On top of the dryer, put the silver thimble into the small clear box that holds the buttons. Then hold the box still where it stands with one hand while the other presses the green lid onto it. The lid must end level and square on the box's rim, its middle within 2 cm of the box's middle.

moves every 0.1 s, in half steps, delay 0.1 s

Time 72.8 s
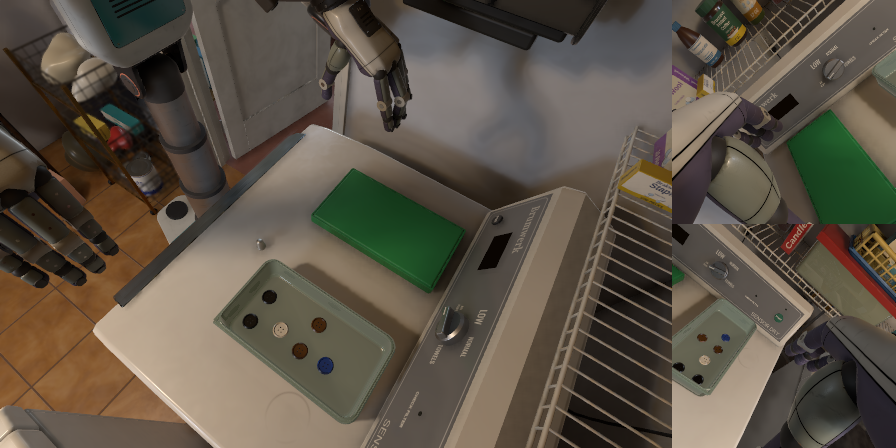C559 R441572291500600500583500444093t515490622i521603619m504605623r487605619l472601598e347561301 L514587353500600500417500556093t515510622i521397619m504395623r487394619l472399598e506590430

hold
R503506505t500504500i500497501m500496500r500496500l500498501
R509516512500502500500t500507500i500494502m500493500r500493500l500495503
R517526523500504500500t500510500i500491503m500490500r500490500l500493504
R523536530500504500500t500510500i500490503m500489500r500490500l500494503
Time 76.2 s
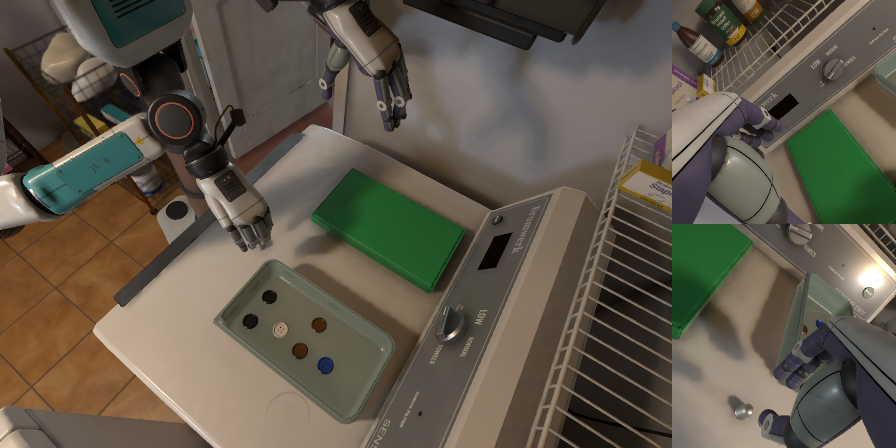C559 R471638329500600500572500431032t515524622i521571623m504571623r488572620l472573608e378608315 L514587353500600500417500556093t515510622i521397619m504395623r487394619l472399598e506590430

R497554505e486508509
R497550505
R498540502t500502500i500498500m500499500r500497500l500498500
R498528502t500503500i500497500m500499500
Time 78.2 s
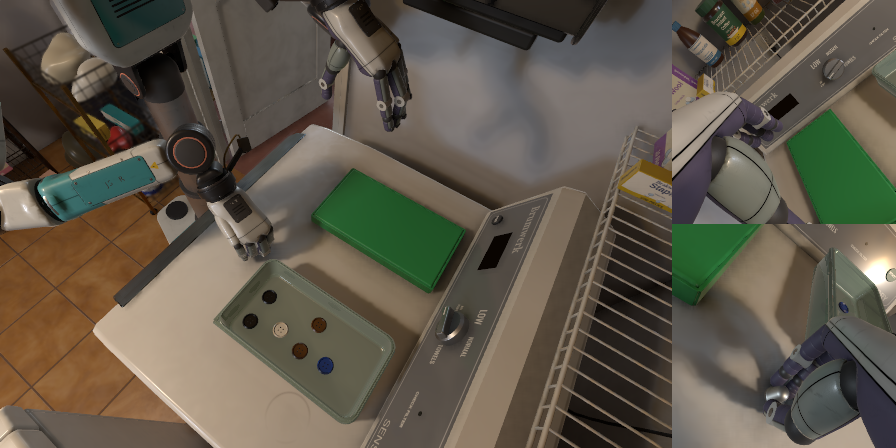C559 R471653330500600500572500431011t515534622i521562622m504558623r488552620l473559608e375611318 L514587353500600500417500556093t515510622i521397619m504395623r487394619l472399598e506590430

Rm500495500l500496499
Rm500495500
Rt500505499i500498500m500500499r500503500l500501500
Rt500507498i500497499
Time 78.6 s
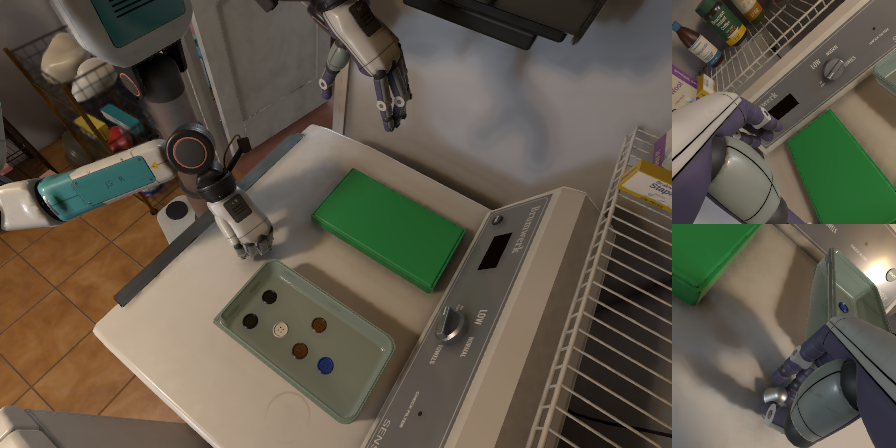C559 R471653330500600500572500431012t516532622i521565623m504554623r488552620l472555607e375611318 L514587353500600500417500556093t515510622i521397619m504395623r487394619l472398598e506590430

Rt500508498i500496499m500500499r500502500l500501501
Rt499504499m500497499
hold
hold
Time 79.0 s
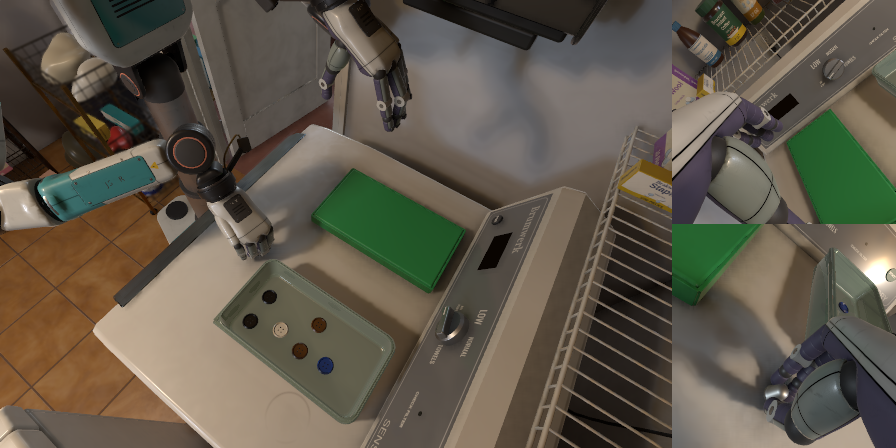C559 R471653330500600500572500431008t516536621i521563622m504555623r488554620l472556607e375611318 L514587353500600500417500556093t515510622i521397619m504395623r487394619l472398598e506590430

R498486500
R498468500
R500450500
R500438500
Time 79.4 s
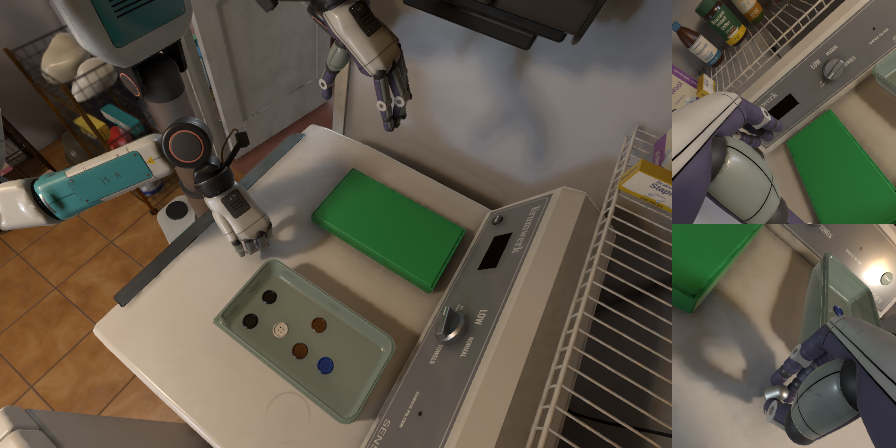C559 R471646330500600500572500431008t515536622i521562622m504555623r488554620l472556607e376609317 L514587353500600500417500556093t515510622i521397619m504395623r487394619l472399598e506590430

R505426493
R510422481500498500500
R523440458500494500500t500504499e520466471
R535466435500488500500
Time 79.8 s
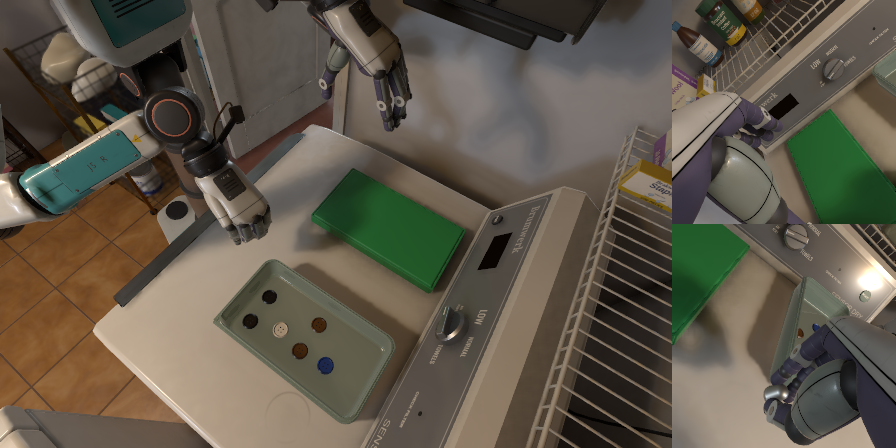C559 R474631325500600500574500432008t515536622i521562622m504555623r488554620l472556607e380604312 L514587353500600500417500556093t515510622i521397619m504395623r487394619l472398598e506590430

R542484423500486500500
R544496421500486500500m501497499
R542502423500486500500t499505499i499498500
R537504428500488500500
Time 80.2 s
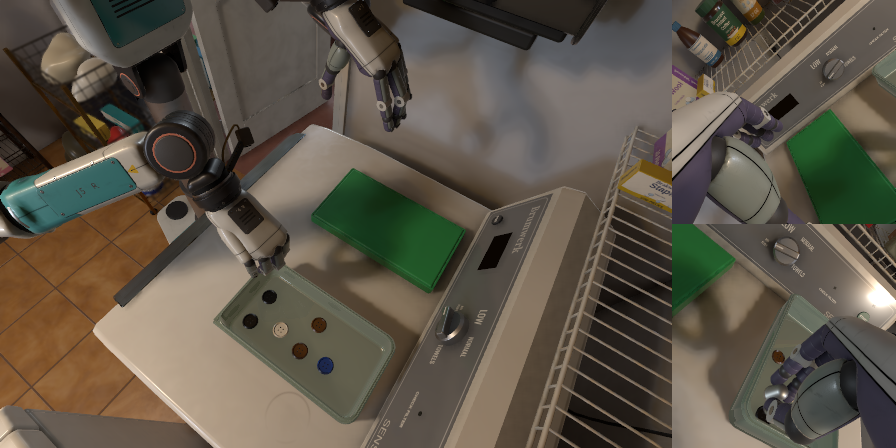C559 R482629310500600500580501440008t516536622i521562622m504555623r488554620l472556607e382600309 L514587353500600500417500556093t515510622i521397619m504395623r487394619l472399598e506590430

R532510440500492498500m500496498
R524516454498494498500
R518514469
R510512481
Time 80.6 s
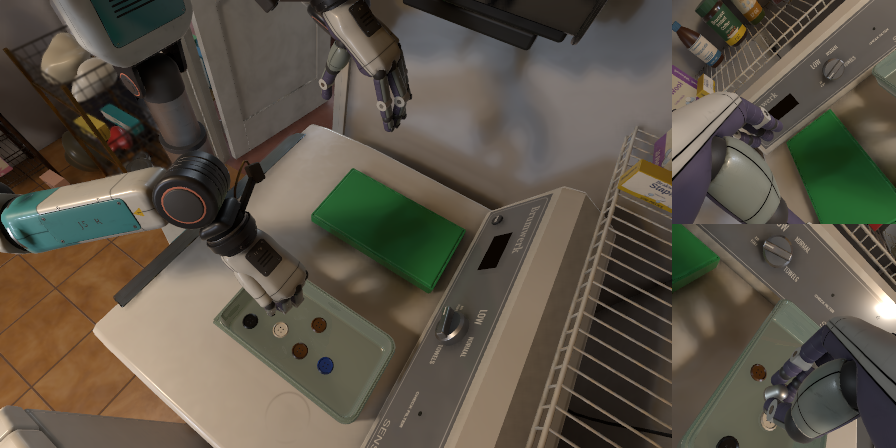C559 R489632297500600500583500445008t515536622i521562623m504555623r488554620l472556607e387598307 L514587353500600500417500556093t515510622i521397619m504395623r487394619l472398598e506590430

R504506491
hold
hold
hold
R500512502
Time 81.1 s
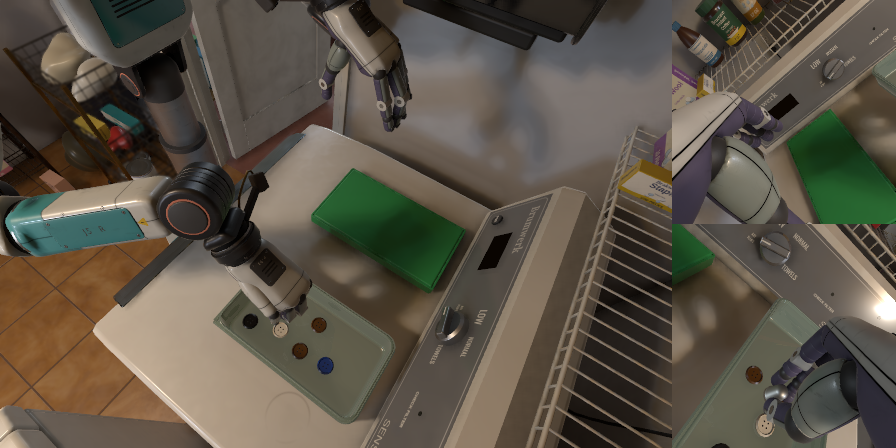C559 R490633296500600500583500445007t515536622i521562623m504555623r488554620l472556607e387598308 L514587353500600500417500556093t515510622i521397619m504395623r487394619l472399598e506590430

R500526500
R500538500
R498544500
R498546500
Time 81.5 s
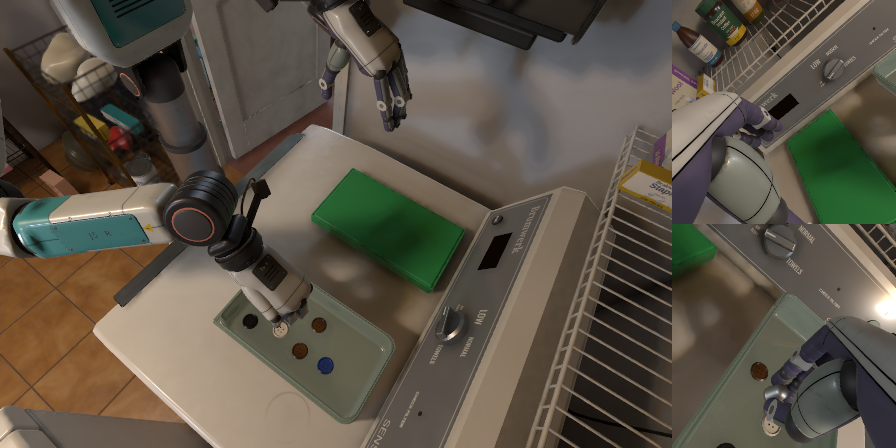C559 R490638295500600500583500445007t515536622i521562623m504555623r488554620l472556607e387600309 L514587353500600500417500556093t515510622i521397619m504395623r487394619l472399598e506590430

R500544502
R500536500
R500528500t499504499m500497499
R498518500t500501500i500499500m500499500
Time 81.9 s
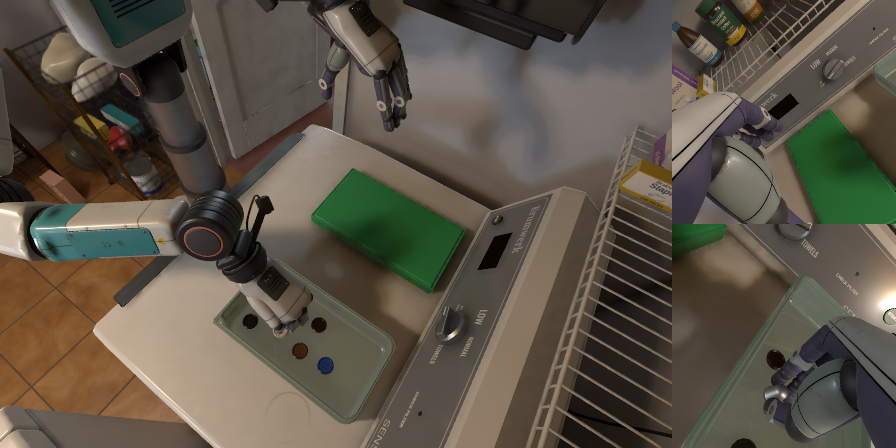C559 R490648296500600500583500445007t515536622i521562623m504555623r488554620l472556607e386603311 L514587353500600500417500556093t515510622i521397619m504395623r487394619l472399598e506590430

R500510500t500499500i500501500m500501500
R500504500r500501500l500501500
Rt500499500i500501500m500502500r500502500l500502500
Ri500501500m500502500r500503500
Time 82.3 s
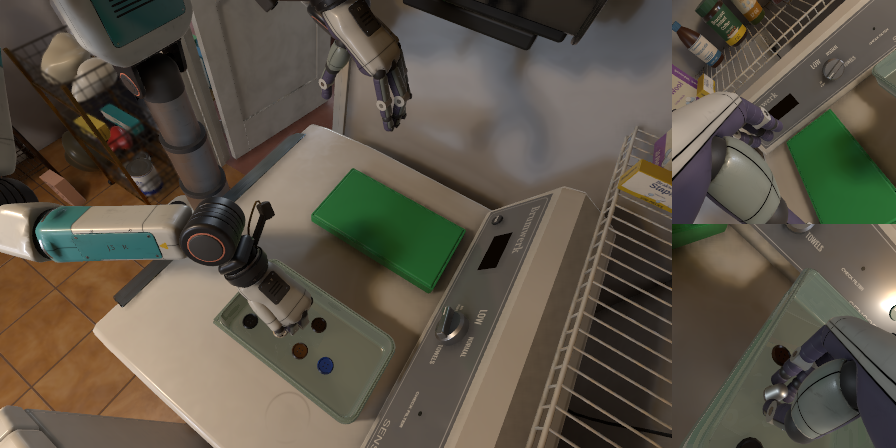C559 R490651295500600499583500445010t515534622i521563623m504556623r488554620l472556607e386604312 L514587353500600500417500556093t515510622i521397619m504395623r487394619l472399598e506590430

Rt500497500i500504500m500504500r500505500l500504500
Rt500493500i500507500m500509500r500508500l500507500
Rt500488499i500509500m500512500r500517500l500513500
Rt500487499i500507500m500511500r500516500l499512500
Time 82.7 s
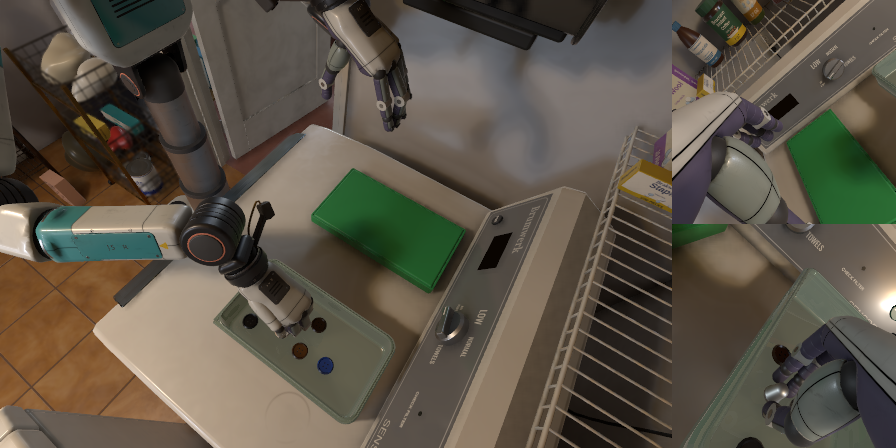C559 R490651295500600499583500445019t515531622i521568623m504562623r488560619l472562608e386604312 L514587353500600500417500556093t515510622i521397619m504395623r487394619l472398598e506590430

Ri500503500r501513499l500509500
Rt500499500i500499500r500510499
Rr500507499
R500494502t500503501i500498500r499500501
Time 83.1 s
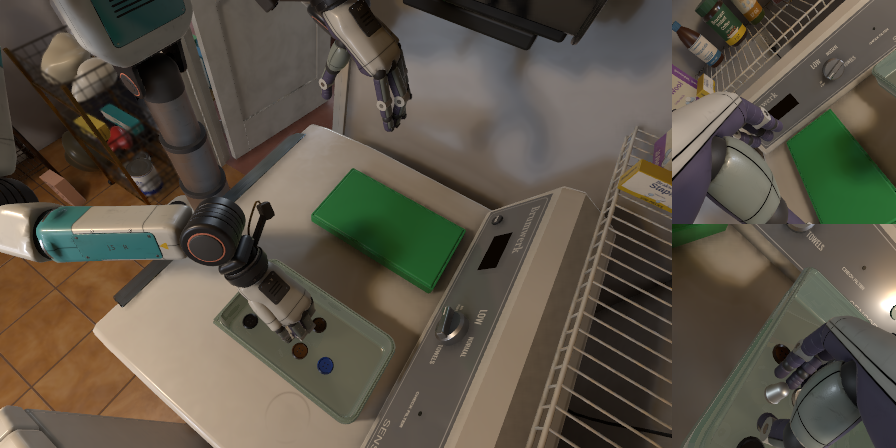C559 R490651295500600499583500445035t515521621i521572623m504571623r488577618l472573608e386604312 L514587353500600500417500556093t515510622i521397619m504395623r487394619l472399598e506590430

R500486500t500502500i500499500r500502501
R500470500t500495501i500506500m500506501r500505502l500506499
R500456500t499481502i500519500m500519502r500514502l500516496
R500440500t500476501i500527497m500524501r500518501l499521494e502476481
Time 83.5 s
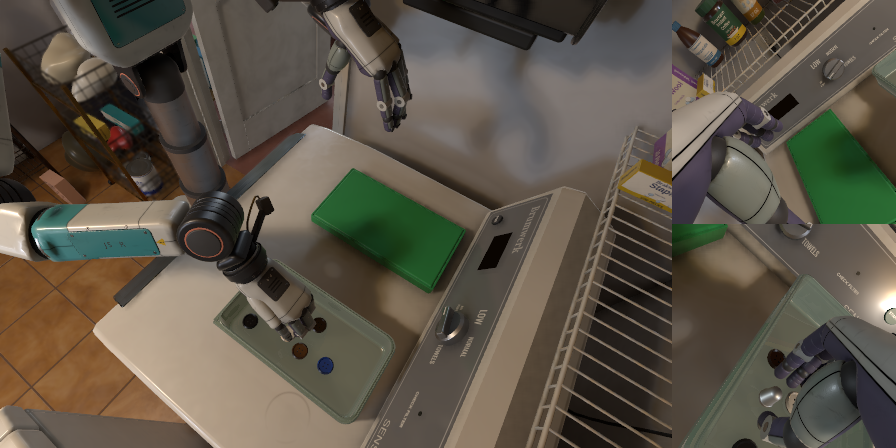C559 R490646296500600500583500445039t515520622i521575623m504575624r488582620l472577607e386603311 L514587353500600500417500556093t515510622i521397619m504395623r487394619l472398598e506590430

R503428503502500500500t500476499i500522497m500523499r500518499l501516495
R517430519506500499500m500514498
R535442537507500496500r500506499l500506497
R551466554511498493500
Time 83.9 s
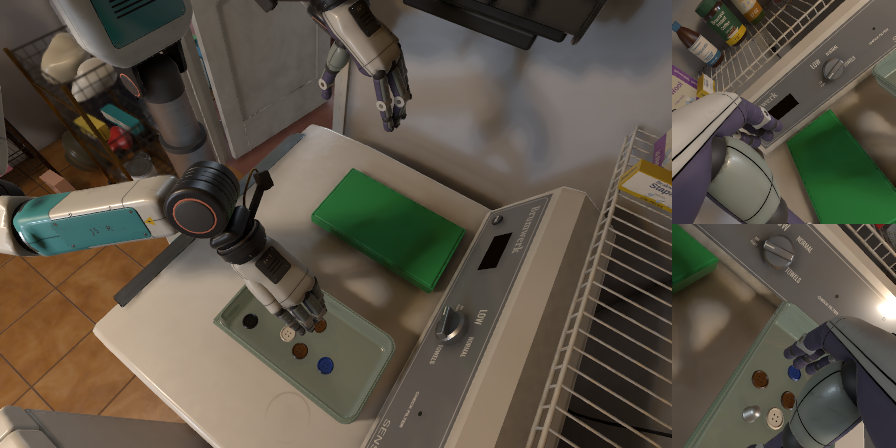C559 R492632298501600502583500444091t515494622i521600620m504600623r488601620l473596602e389598308 L514587353500600500417500556093t515510622i521397619m504395623r487394619l472398598e506590430

R561492562517498492500
R563504564519498492500
R561508564519498492500
R557514561517498492500
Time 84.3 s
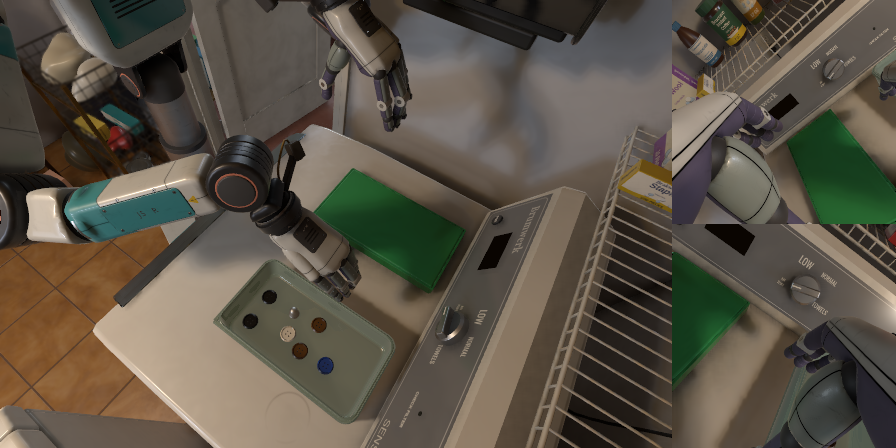C559 R506630312507599514584502446093t515493622i521600620m504602623r488603620l472599600e400601312 L514587353500600500417500556093t515510622i521397619m504395623r487394619l472399598e506590430

R551524554514498491500
R537536539509500494500
R521544522503500497500
R508536510
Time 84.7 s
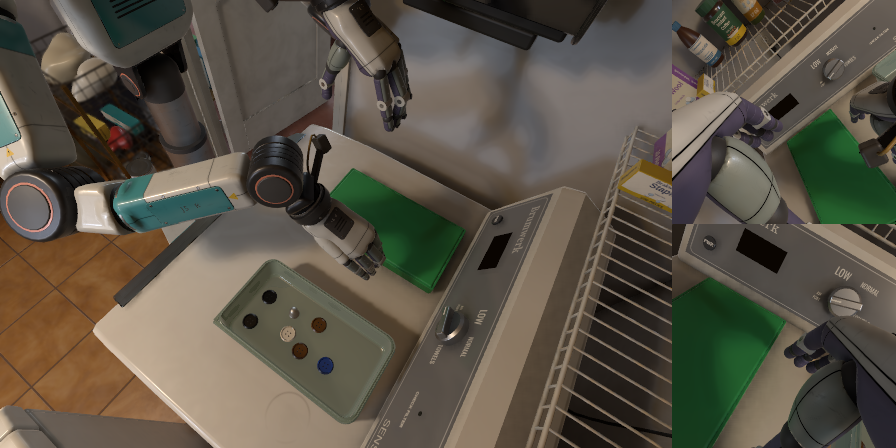C559 R516637323511597523585503447093t515493622i521600620m504602623r488603620l472599600e408606319 L514587353500600500417500556093t515510622i521397619m504395623r487394619l472398598e506590430

R501526506
R500514502
hold
hold
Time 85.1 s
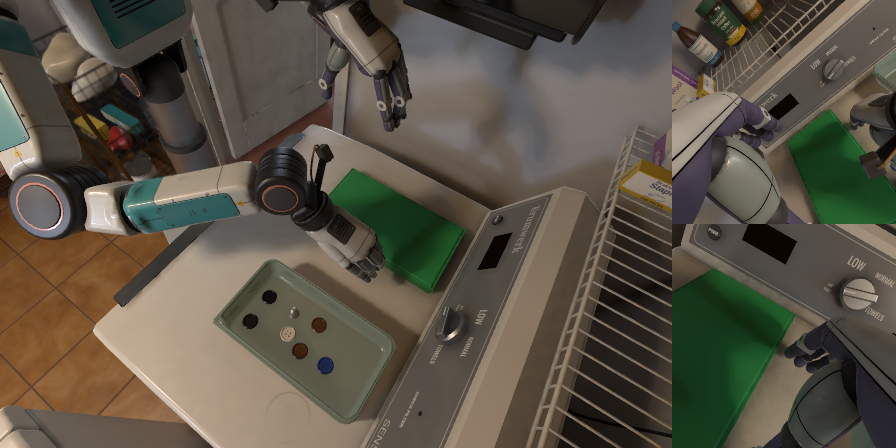C559 R517642324511597524585503447093t515493622i521600620m504602623r488603620l472599600e409608321 L514587353500600500417500556093t515510622i521397619m504395623r487394619l472399598e506590430

hold
L500500500
L509508496498502502500
L525526492495504505500e485528507
L543548492492504508500e472550510
L558572495492504508500e463564518
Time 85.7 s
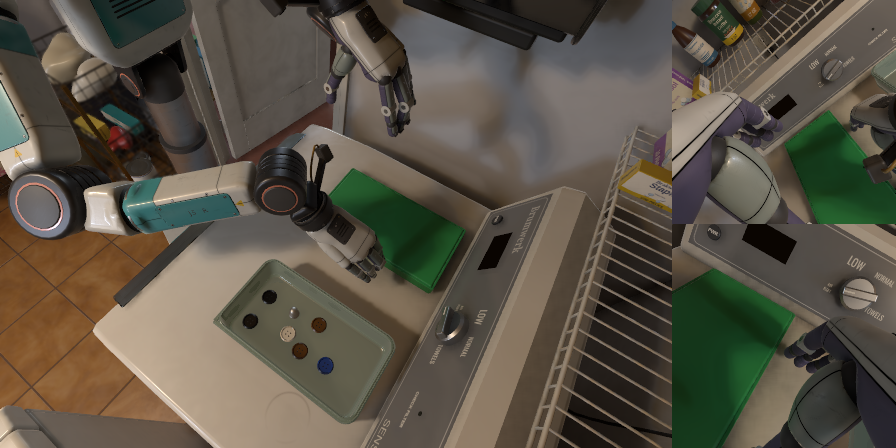C559 R517642324511597524585503447093t515493622i521600620m504602623r488603620l472599600e409608321 L517589352498600498418499557093t515510622i521397619m504395623r487394619l472398598e505593430

L573594504491504506500e454572525
L582616519493502506500e447578530
Re501496494 L580634537e442574535
L571638552500498500500e440568536
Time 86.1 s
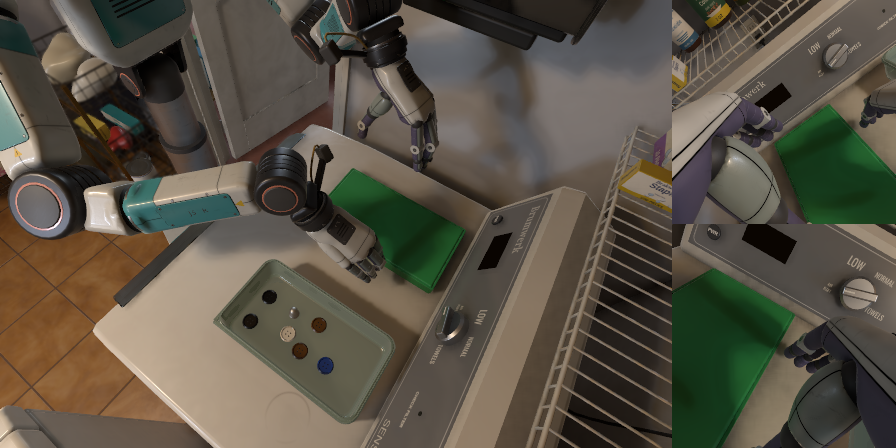C559 R517642324511597523585503447093t515493622i521600620m504602623r488603620l472599600e409608321 L532610352491599493420497560093t515510622i521397619m504395623r487394619l472398598e496608435

L556628557502496498500e444556533
L538608553503496497500e453542529
L523572538503498497500e469526519
L508532519e486512509
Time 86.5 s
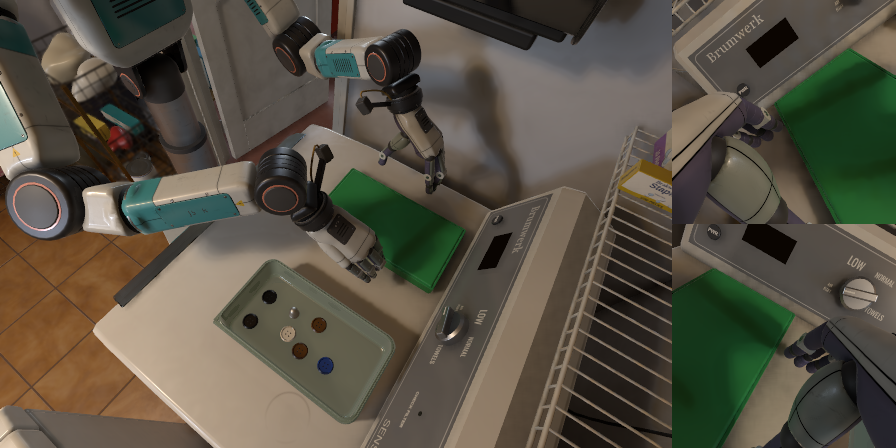C559 R517642324511597523585503447093t515493622i521600620m504602623r488603620l472599600e409607320 L545638364491599494419496558093t515510622i521397619m504395623r487394619l472398598e484620442

L501508506e495504503
hold
hold
hold
hold
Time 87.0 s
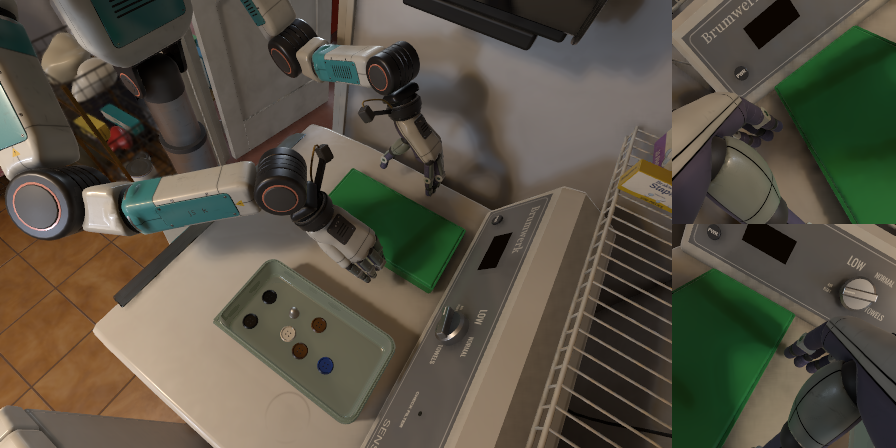C559 R517642324511597523585503447093t515493622i521600620m504602623r488603620l472599600e409607321 L546642366492600495418497558093t515510622i521397619m504395623r487394619l472398598e482622444

L498496500
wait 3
Ri500501500m500499500
Rt500499500i499501499m500488501r500491501l500499501
Rt500498500i497502499m501458491r500466499l501483506
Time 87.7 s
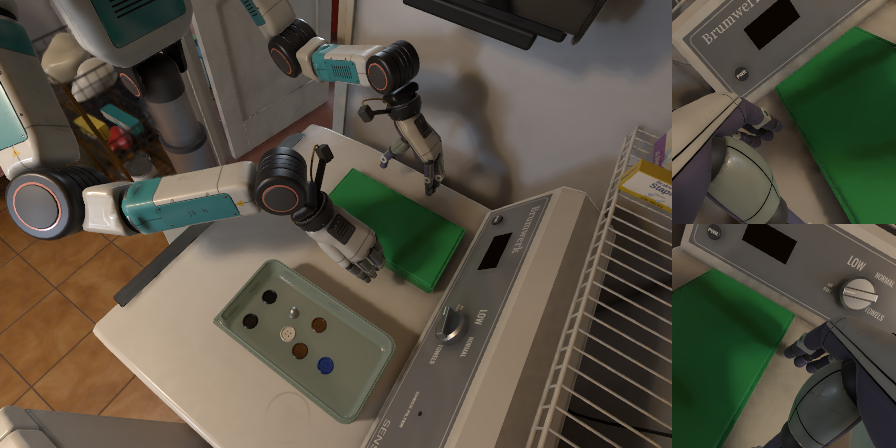C559 R517642324511597524585503447093t515493622i521601620m504601623r488602620l472599600e409607321 L546642366492600495418497558093t515510622i521397619m504395623r487394619l472398598e482622444

Rt500497500i495502499m502445477r501445484l505454500
Ri496502499m502452466r503444466l508443483
Rr504464462l508454467
Rm501491486r503484474l505478474
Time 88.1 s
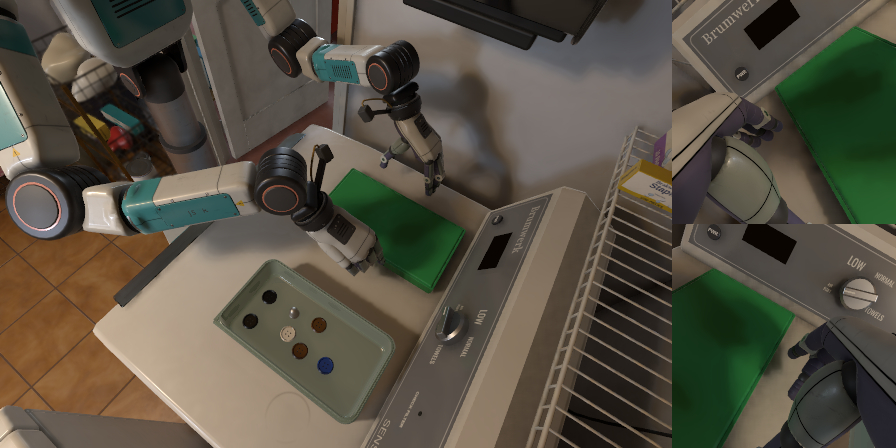C559 R517642324511597524585503447069t515490622i516603619m505546603r489548606l476555601e409607321 L546642366492600495418497558093t515510622i521397619m504395623r487394619l472398598e482622444

Rm500497494l503493487
Rr500499496
Rr500499498l501499497 Lm500501500
Rr500500498l502499498 Li498500500m500515501r500508502l500502501
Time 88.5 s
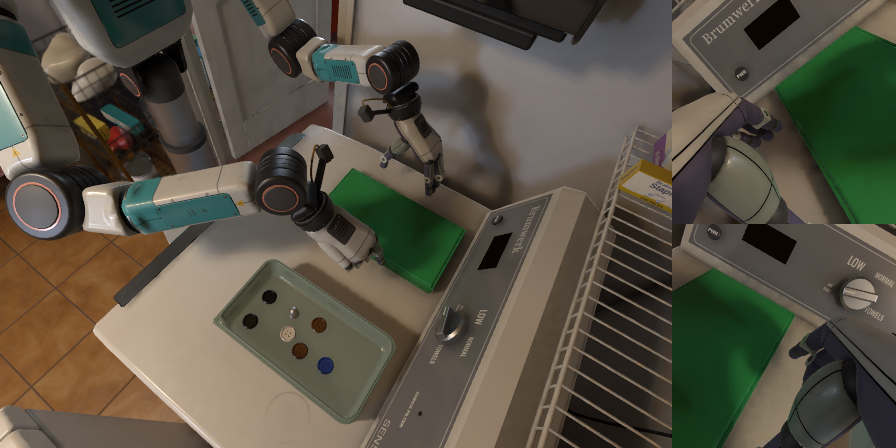C559 R517642324511597524585503447065t515490622i516603619m506536587r491532580l481533575e409607321 L546642366492600495418497558093t515510622i521397619m504395623r487394619l472398598e482622444

Rl502500498 Li496500500m500539494r500536501l501519507
Rr500500499l501500498 Li495500500m501557477r501558485l504543503
Lm502551466r503560464l509560482
Lm502529471r504538462l509548467
